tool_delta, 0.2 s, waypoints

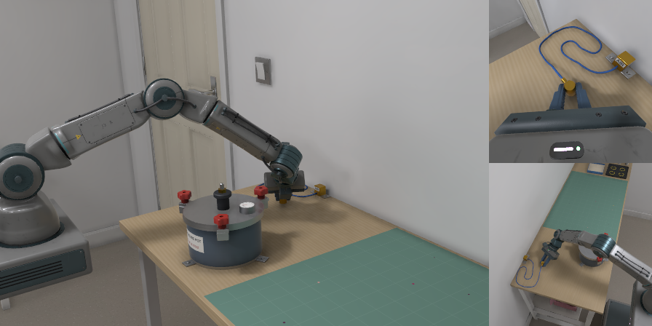R 81 620 1571, -1 71 70, 100 0 2, 21. Camera 645, -2 31 95, 100 5 0

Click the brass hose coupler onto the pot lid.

R513498483500500500488
